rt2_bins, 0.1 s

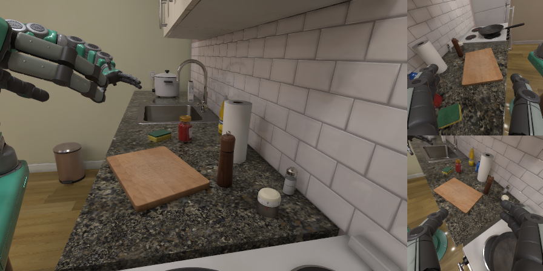R 332 -441 328, 71 46 -53, 63 -76 18, 96, tips 0 -58 146, 12 54 147, -12 54 147. L 518 140 242, 11 -92 -38, -96 -1 -27, 126, tips 0 75 145, 12 -74 147, -12 -74 147. Camera 335 -809 380, 49 80 -33, 86 -51 4

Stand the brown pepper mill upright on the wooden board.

0 143 133 121 129 130 123 91 128 129 128 128 127 128 128 127 128 128 128 128 128 128 128 0 128 128 128 128 128 128 128 128 128
